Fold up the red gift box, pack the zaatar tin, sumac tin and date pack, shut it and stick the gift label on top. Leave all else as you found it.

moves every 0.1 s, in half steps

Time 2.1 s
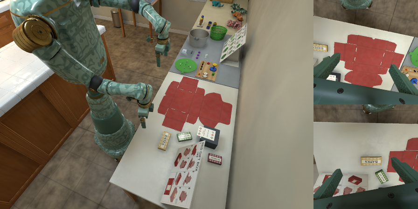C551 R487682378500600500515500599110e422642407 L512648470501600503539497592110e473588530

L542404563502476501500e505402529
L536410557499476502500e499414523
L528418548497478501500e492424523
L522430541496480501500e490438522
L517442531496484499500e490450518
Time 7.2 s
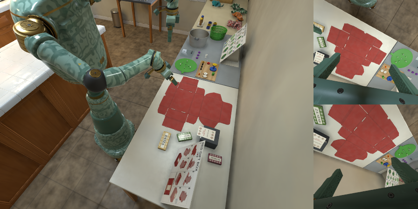C551 R522654430541587528448497586110e444600368 L523621487500600500514500599110e472561538

R484454452493540546500e530416512
R483448452490540541500e521422512
R481442456490538535500e519426513
R480438459492536531500e511428510
R479436461491534527500e509432511 Le501498498
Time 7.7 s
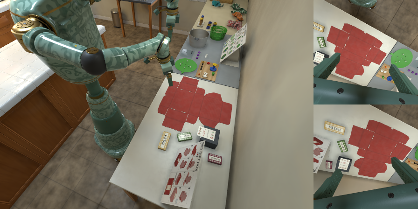C551 R518640417518598511482492598110e449580370 L523620487500600500514500599110e472561538

R480438466492532525500e504438512
R482442471493528521500e502448511
R485444476494524517500e501452511
R486450480495522513500e502456511
R486456485496518511500
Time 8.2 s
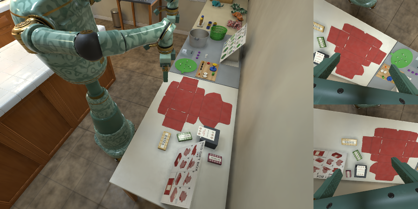C551 R513626410504600502506497600110e449566372 L523620487500600500514500599110e471561538

R487462487495514509500
R491472490496512507500
R494480494499508504500
R495488496499504502500
hold
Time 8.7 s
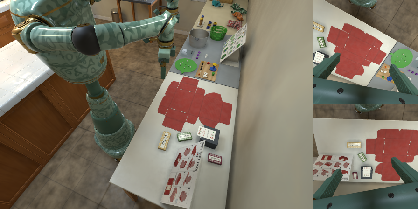C551 R512620408500600500514500599110e449561373 L523621487500600500514500599110e472561538

hold
hold
B501502499
B503506497
B506513493
B510520489
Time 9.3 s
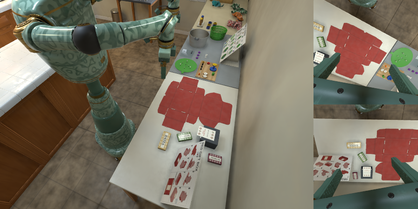C551 R513620409500600500515500599110e449561375 L525620488500600500516500599110e474561540

B514527486
B517532483
B519537480
B521542477
B523545476
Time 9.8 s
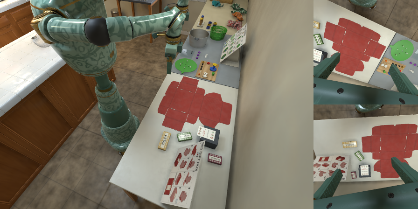C551 R521621417500600500522500598110e455561386 L539620495500600500523500597110e490561550

B525547475
B525548474
B525548474
B524546475
B523544477
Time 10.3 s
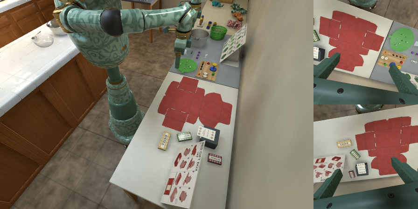C551 R533621427500600500531500595110e464561402 L558621503500600500532500595110e514561562

B521540479
R498498499 B518535481
B516531483
B513525487
B509518490
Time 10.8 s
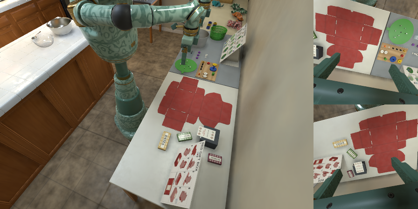C551 R542621433500600500537500593110e471561413 L571621508500600500537500593110e532561569

B505511494
hold
hold
hold
hold
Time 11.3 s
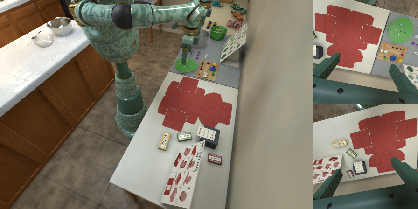C551 R542620433500600500537500593110e472561415 L572620507500600500538500592110e535561570

hold
hold
hold
hold
hold
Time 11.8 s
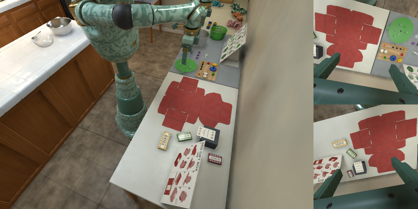C551 R542620433500600500537500593110e472561415 L572620508500600500538500592110e534561570

R500502500 L500502500
R499506502e500510500 L499506502e502510501
R499514502e501520498 L499514502e501520503
R497520501e499528497 L497520501e501528503
R498526499e501532498 L498526499e502534501
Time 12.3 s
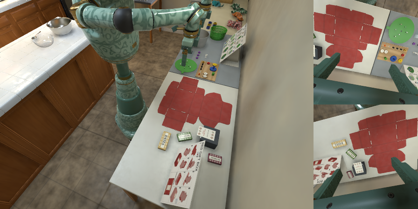C551 R542624434500600500537500593110e472565415 L572624508500600500538500592110e535564570

R498532499e501540498 L498534499e502540501
R500538500e501544498 L500540500e502544501
R500546500e501548498 L499546502e502550501
R500550500e501552496 L499550502e504552501
R497548501e501548496 L500546500e504548501
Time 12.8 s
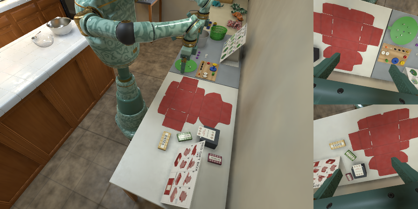C551 R542635433500600500537500593110e472577414 L572635508500600500538500592110e535576570

R497538501e501540498 L498538499e502540501
R498538499e501540498 L498538499e502542501
R498540499e501544498 L497540501e502544501
R499544502e501548498 L500544500e502548501
R499548502e503550497 L500548500e504550501
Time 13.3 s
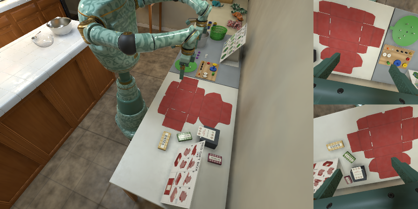C551 R542647434500600500537500593110e473588413 L572647508500600500538500592110e536588571

R500542500e503544497 L500542500e502544501
R500538500e501542498 L497538501e504542501
R498542499e501546496 L497542501e504546501
R497546501e501550496 L497546501e504550501
R500546500e501548496 L500546500e504548501
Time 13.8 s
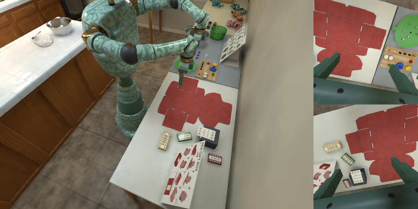C551 R542659434500600500537500593110e473601412 L572659508500600500538500592110e537600571

R500548500e502548494 L500548500e504548501
R498548499e502550494 L500548500e506550502
R497548501e502550494 L499548502e506550502
R500548500e504550495 L497548501e506550502
R500544500e504546495 L498544499e506548502
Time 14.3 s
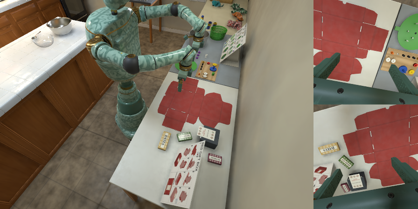C551 R542672433500600500537500593110e474614411 L572672508500600500538500593110e538613572

R499546502e504546495 L500544500e508548503
R497544501e504544493 L500542500e508544503
R498544499e504546493 L498546499e508544503
R498546499e504548493 L498548499e509546503
R500548500e504548493 L500548500e509550503
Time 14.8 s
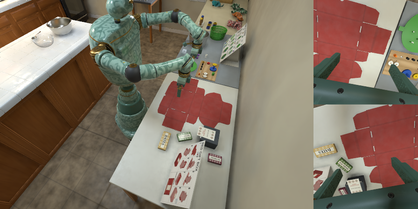C551 R542684433500600500537500593110e474626409 L572684507500600500538500592110e540626573

R500544500e504544493 L499542502e510544501
R499542502e504544493 L499542502e509544503
R497540501e504542493 L497540501e509540503
R498536499e504538493 L500538500e510540501
R500538500e504540493 L500538500e510540501
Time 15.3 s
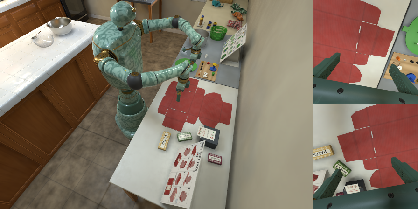C551 R542695433500600500537500593110e475637406 L572695507500600500538500592110e542637574

R500538500e504540493 L498538499e510538501
R500538500e505538491 L500538500e509538503
R497540501e505542491 L499540502e512542502
R498542499e505542491 L499542502e511544504
R500536500e505536491 L498536499e509536503
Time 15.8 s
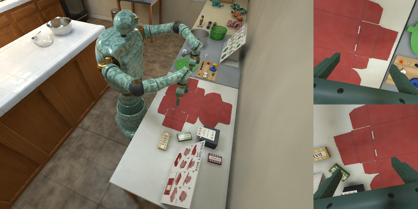C551 R542706433500600500537500593110e476648404 L572706508500600500538500593110e545648575

R499538502e505540491 L498538499e512540502
R497544501e506544489 L497542501e511542504
R498540499e506540489 L499540502e511540504
R498536499e506536489 L500536500e511538504
R497534501e506538489 L497534501e512538502
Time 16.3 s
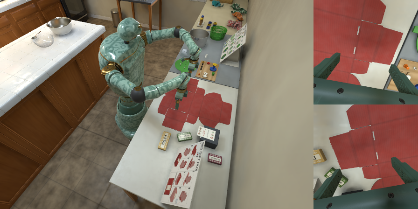C551 R542716433500600500537500593110e477658401 L572716508500600500538500592110e548658576

R500528500e505534491 L498530499e511534504
R499522502e504524493 L498522499e508524503
R497516501e504516495 L497516501e506516502
Le503510503
hold
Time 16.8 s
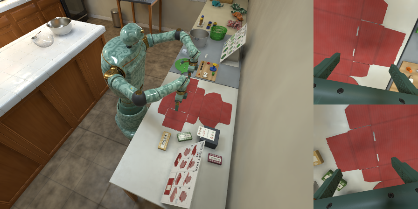C551 R542720434500600500537500593110e478664399 L572720508500600500538500592110e550664577

hold
hold
hold
R515514488502500501460 L495520490
R534530474503500499460 L490538480
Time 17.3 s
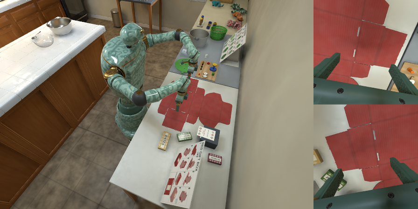C551 R544722432500600501537499593089e479664400 L571723506500600500538500592110e550665576

R553544461505500498460 L486554472
R562550455505500498500 L486560468
R564552454505500498500 L486554472
R564550456506500496500 L490538480
R550540464 L495518490
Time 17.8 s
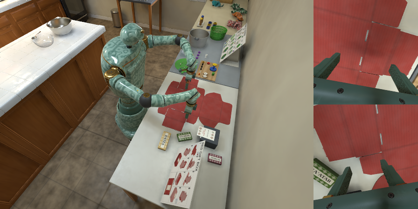C551 R560735420501600506537494593065e487675406 L569735500500600500538500593110e551672570

R537530472501500496500
R520514486
hold
hold
hold
